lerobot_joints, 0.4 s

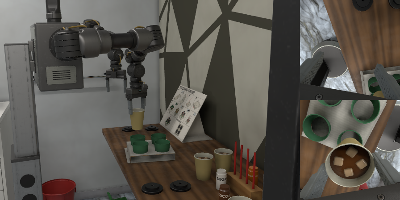R joints 94 -9 -111 92 -69 3 76, 441 46 221, 0 -1 -100, -91 -41 0, 79. L joints 109 50 -119 127 -71 1 39, 416 330 287, 0 0 -100, 81 -59 0, 93. Torso joints 889. Base. Camera -119 -1550 614, 36 91 -20, 93 -37 -1
{"right_j1.pos": 94.0, "right_j2.pos": -8.9, "right_j3.pos": -110.7, "right_j4.pos": 91.5, "right_j5.pos": -68.9, "right_j6.pos": 3.4, "right_j7.pos": 76.4, "right_grip.pos": 72, "left_j1.pos": 109.1, "left_j2.pos": 50.0, "left_j3.pos": -119.1, "left_j4.pos": 127.4, "left_j5.pos": -71.4, "left_j6.pos": 1.4, "left_j7.pos": 38.6, "left_grip.pos": 85, "t1.pos": 888.9, "forward.pos": 0.0, "left.pos": 0.0, "turn_left.pos": 0.0}

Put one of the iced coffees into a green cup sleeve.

{"right_j1.pos": 92.1, "right_j2.pos": -9.1, "right_j3.pos": -112.0, "right_j4.pos": 90.1, "right_j5.pos": -67.9, "right_j6.pos": 2.0, "right_j7.pos": 75.2, "right_grip.pos": 63, "left_j1.pos": 109.1, "left_j2.pos": 49.9, "left_j3.pos": -119.0, "left_j4.pos": 127.4, "left_j5.pos": -71.5, "left_j6.pos": 1.5, "left_j7.pos": 38.6, "left_grip.pos": 85, "t1.pos": 888.3, "forward.pos": 0.1, "left.pos": 0.0, "turn_left.pos": 0.0}
